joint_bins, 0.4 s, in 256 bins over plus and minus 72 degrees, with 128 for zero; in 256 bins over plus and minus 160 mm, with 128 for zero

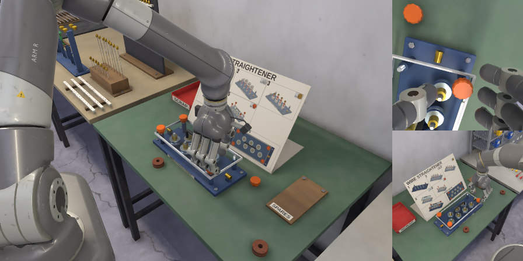R joints -68 44 -63 116 34 63 118, 514 152 126, 0 0 -100, -92 -38 0, 48, tips 0 -37 176, 30 34 178, 0 35 179, -30 34 178. Torso joints 766. Base. Camera 161 -420 725, 37 71 -60, 88 -48 -4

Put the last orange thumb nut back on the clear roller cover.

155 121 154 118 111 119 56 82 128 128 128 128 128 128 128 128 128 128 128 128 128 128 128 128
